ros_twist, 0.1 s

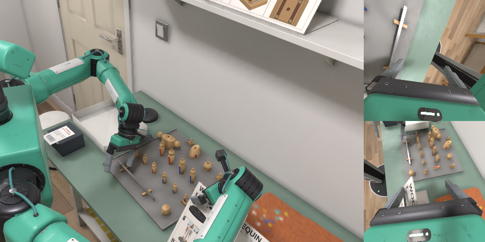R 588 -245 1017, -5 66 -75, 97 21 12, 110. L 376 57 914, -35 -24 -90, -79 -45 43, 110. Base. Camera 196 -838 1795, 34 73 -60, 92 -39 5

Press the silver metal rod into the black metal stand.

right_twist: {linear: {x: 0.000, y: 0.000, z: 0.000}, angular: {x: 0.00, y: 0.00, z: 0.00}}
right_gripper: {position: 0.110}
left_twist: {linear: {x: 0.076, y: 0.110, z: -0.032}, angular: {x: 0.72, y: -0.48, z: -0.53}}
left_gripper: {position: 0.110}
cmd_vel: {linear: {x: 0.000, y: 0.000}, angular: {z: 0.00}}
